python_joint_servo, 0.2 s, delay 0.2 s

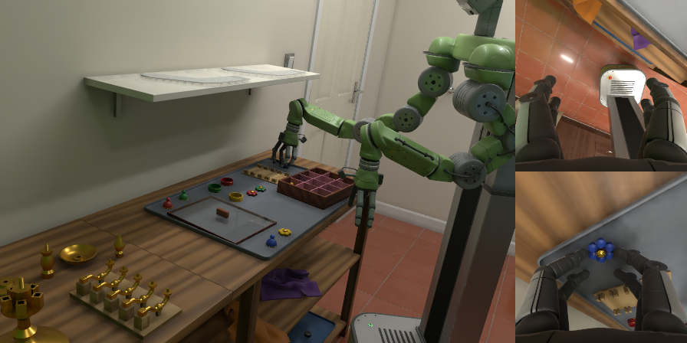R joints 26 24 26 53 151 118 -7, 600 -395 24, 18 12 -98, -54 84 0, 36, tips 18 -26 147, 18 26 147, -18 28 146, -18 -27 147. L joints 4 -55 89 78 121 146 -153, 363 217 86, 0 0 -100, 0 -100 0, 126, tips 18 74 147, 18 -74 147, -18 -74 147, -18 74 147. Torso joints 708. Base. Camera 688 1586 657, 1 -95 -33, -99 -4 11
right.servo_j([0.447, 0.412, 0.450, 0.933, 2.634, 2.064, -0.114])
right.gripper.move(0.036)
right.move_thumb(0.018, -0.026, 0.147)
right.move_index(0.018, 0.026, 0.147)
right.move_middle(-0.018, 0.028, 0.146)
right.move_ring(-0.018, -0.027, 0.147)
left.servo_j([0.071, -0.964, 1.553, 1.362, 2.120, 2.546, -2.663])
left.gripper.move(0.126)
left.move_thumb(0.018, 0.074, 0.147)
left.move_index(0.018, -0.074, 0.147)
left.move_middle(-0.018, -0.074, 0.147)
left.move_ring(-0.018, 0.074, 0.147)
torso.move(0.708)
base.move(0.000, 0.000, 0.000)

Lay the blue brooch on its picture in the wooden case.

right.servo_j([0.446, 0.415, 0.441, 0.930, 2.643, 2.047, -0.107])
right.gripper.move(0.017)
right.move_thumb(0.018, -0.020, 0.147)
right.move_index(0.018, 0.020, 0.147)
right.move_middle(-0.018, 0.021, 0.146)
right.move_ring(-0.018, -0.020, 0.146)
left.servo_j([0.069, -0.960, 1.554, 1.357, 2.119, 2.547, -2.662])
